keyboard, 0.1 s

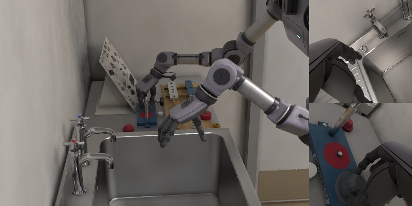R -71 880 2012, -15 98 12, -76 -4 -64, 31, tips 15 13 124, 23 72 126, 5 45 63, -12 42 56, -28 40 50. L 62 630 1188, 0 100 0, 100 0 4, 96, tips 15 12 123, 26 -105 124, 5 -106 125, -16 -106 122, -40 -102 103. Base. Camera 923, -1 40 92, 100 3 0

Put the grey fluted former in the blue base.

R> f3 x16
